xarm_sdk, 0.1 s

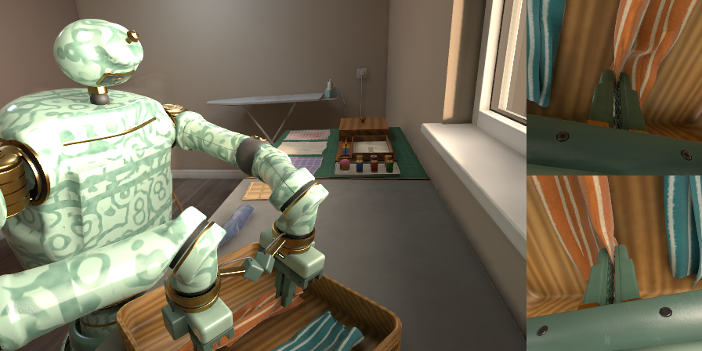R 468 -217 42, -15 12 -98, 87 -46 -19, 4. L 546 -66 43, -19 5 -98, -88 42 19, 4. Base. Camera 742 -538 454, -39 86 -33, 92 39 -8
right.set_servo_cartesian([468.4, -216.6, 42.3, -169.0, -2.2, 61.5])
right.set_gripper_position(32)
left.set_servo_cartesian([545.8, -65.6, 43.1, 168.8, -2.4, -115.1])
left.set_gripper_position(32)
base.move(0.0, 0.0, 0.0)

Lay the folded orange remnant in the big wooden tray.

right.set_servo_cartesian([473.9, -219.4, 32.6, -168.0, -1.9, 61.5])
right.set_gripper_position(40)
left.set_servo_cartesian([550.1, -68.4, 33.4, 168.2, -2.1, -115.1])
left.set_gripper_position(43)
base.move(-0.1, 0.0, 0.0)
